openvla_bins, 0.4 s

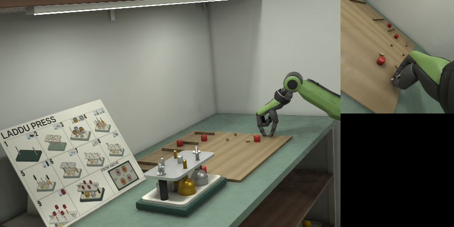R 377 75 1857, 10 97 21, -89 -1 45, 4, tips 15 32 124, 16 58 126, 7 44 71, -10 40 62. Base. Camera 521, -10 -97 -21

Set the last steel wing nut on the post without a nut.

125 91 124 128 133 129 0 128 128 128 128 127 128 128 128 125 128 129 125 128 128 128
